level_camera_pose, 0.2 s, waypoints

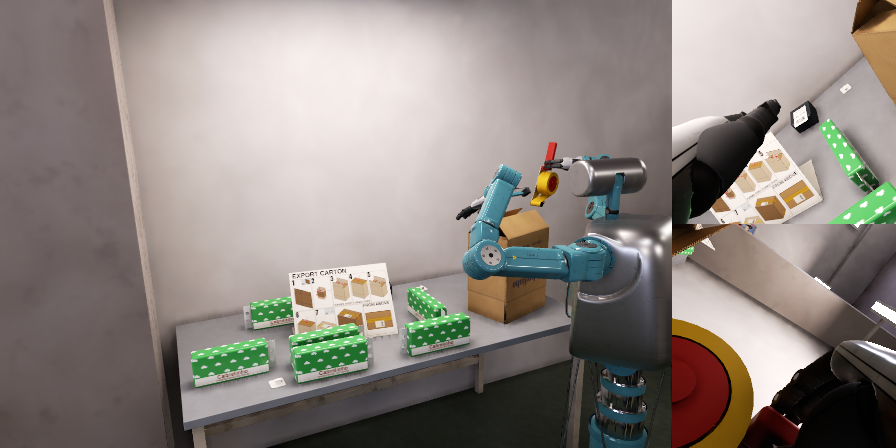R 990 222 2139, -62 9 78, -77 -26 -58, 16, tips 15 29 124, 23 60 125, 6 60 125. L 464 357 1464, -3 100 8, 40 9 -91, 30, tips 55 -104 74, 27 -144 97, 4 -153 102. Base. Camera 1607, -1 21 98, 100 5 0
R748556785438509578423474442016t500500500i500500500m500500500 L616589616497600508540509409030t500500500i500500500m500500500 B500500500

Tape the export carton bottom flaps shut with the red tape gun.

R748555785438509578423474442001t501524492i498487495m499490496 L619590621496599511540511409030t499500500
